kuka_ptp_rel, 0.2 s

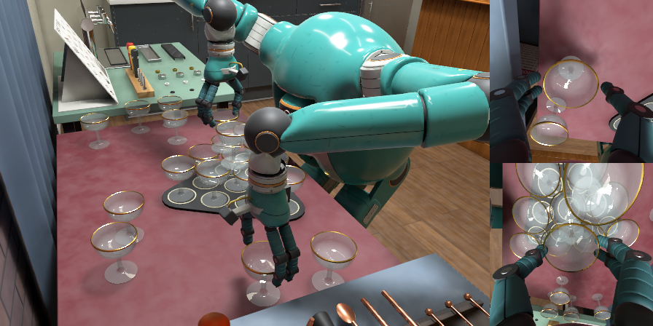R joints 149 55 -90 125 117 -76 84, 351 -31 912, 0 1 -100, 98 22 0, 71, tips 0 -45 146, 12 43 146, -12 43 146. L joints 114 94 -85 110 -80 80 -51, 487 343 812, -1 0 -100, -3 -100 0, 91, tips 0 55 145, 12 -53 147, -12 -54 147. Torso joints 328. Base. Camera 803 760 1290, -48 -73 -49, -84 54 1

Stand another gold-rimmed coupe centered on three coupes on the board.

R: GRIP(56.2)
R: SET_thumb({thumb_x 0.0, thumb_y -6.2, thumb_z 0.6})
R: SET_index({index_x 0.0, index_y 5.3, index_z 0.6})
R: SET_middle({middle_x 0.0, middle_y 5.2, middle_z 0.5})
L: GRIP(70.7)
L: SET_thumb({thumb_x 0.0, thumb_y -14.2, thumb_z 0.0})
L: SET_index({index_x 0.0, index_y 11.8, index_z 0.1})
L: SET_middle({middle_x 0.0, middle_y 11.8, middle_z 0.0})
